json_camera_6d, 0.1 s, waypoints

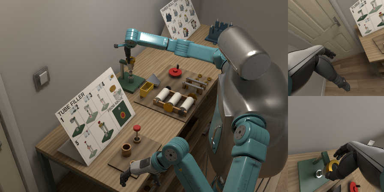R -92 -223 1920, -1 77 64, -11 -63 77, 56, tips 15 6 124, 21 77 125, 4 76 125. L -9 299 1149, -1 77 64, 100 6 -5, 96, tips 15 12 123, 21 -106 124, 4 -106 125. Base. Camera 1248, 1 -77 -64
{"right": {"position": [-0.092, -0.223, 1.920], "rotation": [-0.994, 0.066, -0.090, -0.112, -0.634, 0.765], "gripper": 0.056, "thumb": [0.015, 0.006, 0.124], "index": [0.021, 0.077, 0.125], "middle": [0.004, 0.076, 0.125]}, "left": {"position": [-0.009, 0.299, 1.149], "rotation": [0.077, -0.637, 0.767, 0.997, 0.058, -0.052], "gripper": 0.096, "thumb": [0.015, 0.012, 0.123], "index": [0.021, -0.106, 0.124], "middle": [0.004, -0.106, 0.125]}, "base": [0.000, 0.000, 0.000]}

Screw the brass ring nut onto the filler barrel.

{"right": {"position": [-0.105, -0.240, 1.940], "rotation": [-0.977, 0.129, -0.172, -0.215, -0.627, 0.749], "gripper": 0.062, "thumb": [0.016, 0.006, 0.124], "index": [0.021, 0.085, 0.125], "middle": [0.004, 0.084, 0.125]}, "left": {"position": [-0.009, 0.299, 1.149], "rotation": [0.078, -0.637, 0.767, 0.997, 0.058, -0.052], "gripper": 0.096, "thumb": [0.015, 0.012, 0.123], "index": [0.021, -0.106, 0.124], "middle": [0.004, -0.106, 0.125]}, "base": [0.000, 0.000, 0.001]}
